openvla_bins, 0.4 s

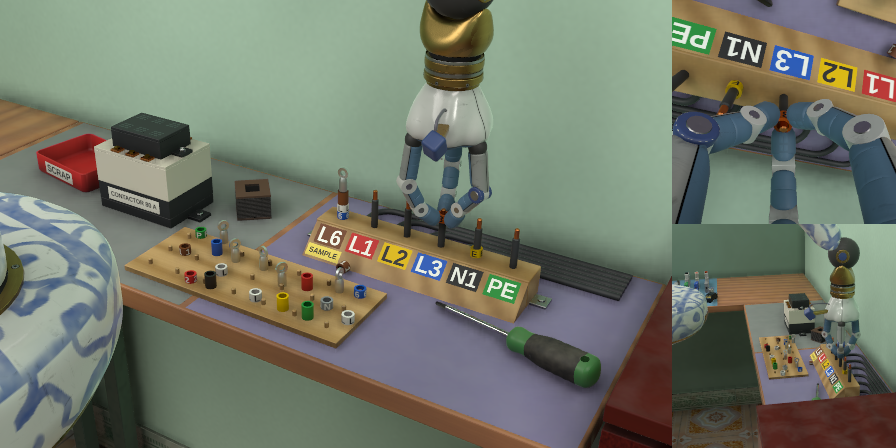R 117 -13 960, -1 88 48, -69 -35 63, 7, tips 0 -12 146, 9 6 146, -11 6 146. Base. Camera 1243, 1 -88 -48

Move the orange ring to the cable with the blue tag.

128 128 129 128 130 129 0 128 124 131 134 131 132 122 131 132 128 128 128
